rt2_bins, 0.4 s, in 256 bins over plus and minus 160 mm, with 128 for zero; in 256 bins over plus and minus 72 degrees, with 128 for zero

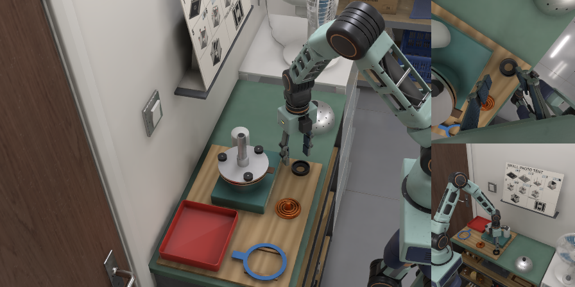R 387 -202 940, 1 0 -100, -75 -66 0, 62. Base. Camera 257 1007 2188, 21 -68 -70, -97 -22 -8

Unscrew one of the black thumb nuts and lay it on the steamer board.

0 149 131 160 129 128 40 156 128 128 128
